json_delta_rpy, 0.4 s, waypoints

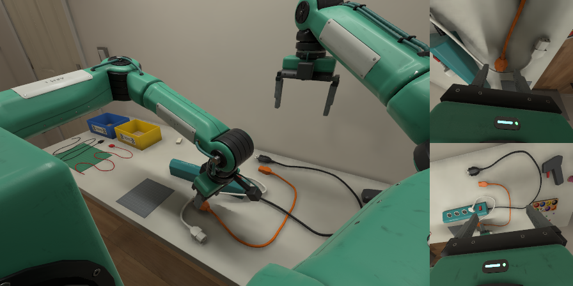R 667 -188 277, 0 0 -100, 0 -100 0, 110. L 455 -23 58, 10 40 -91, -97 25 0, 57. Camera 116 -271 468, 73 47 -50, 52 -85 -3

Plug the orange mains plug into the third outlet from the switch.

{"right": {"position": {"x": 0.0, "y": 0.7, "z": 0.8}, "rotation": {"roll": -0.1, "pitch": -0.1, "yaw": 0.0}}, "left": {"position": {"x": 0.7, "y": 3.0, "z": -4.0}, "rotation": {"roll": 0.3, "pitch": 0.2, "yaw": 0.1}}}
